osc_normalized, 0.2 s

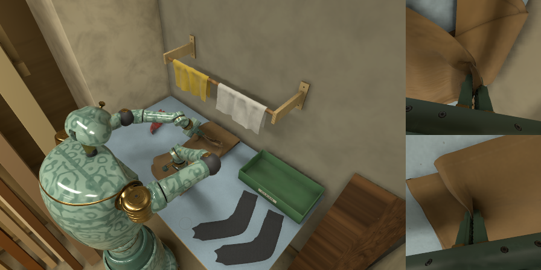R 411 -69 23, 0 0 -100, 11 99 0, 3. L 681 6 108, 52 -34 -78, 81 -8 58, 6. Base. Camera -117 -703 1158, 53 47 -70, 64 -77 -2

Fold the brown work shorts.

[0.002, -0.020, 0.061, 0.000, 0.000, 0.000, 1.00, 0.000, 0.000, 0.000, 0.000, 0.000, 0.000, 0.93, 0.000, 0.000, 0.000]
